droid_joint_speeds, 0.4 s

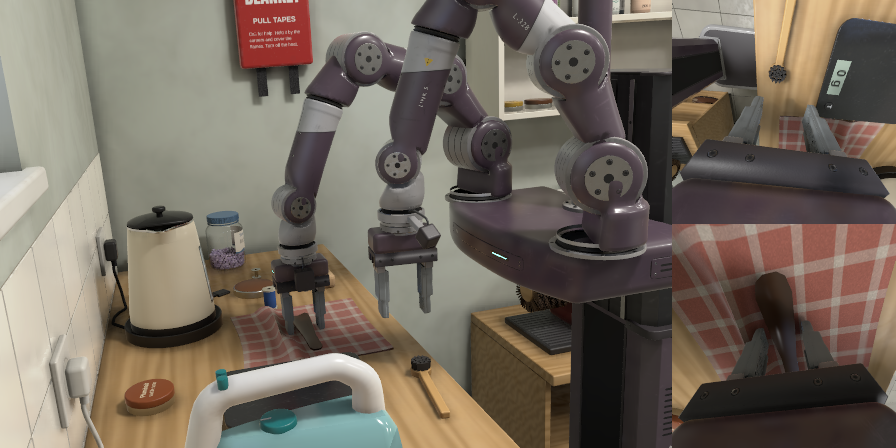R joints -10 36 26 95 0 24 -81, 440 -120 16, -1 0 -100, -100 -2 1, 46. L joints -23 17 13 131 0 18 -72, 318 82 105, 1 0 -100, 100 -9 1, 54. Torso joints 780. Base. Camera 624 969 478, -22 -94 -25, -97 24 -7

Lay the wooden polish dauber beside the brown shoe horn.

[0.02, -0.27, -0.07, 0.14, 0.00, 0.20, -0.02, 0.51, 0.01, 0.01, 0.04, 0.00, -0.01, -0.04, 0.86, 0.43, 0.000, 0.000, 0.000, 0.000]
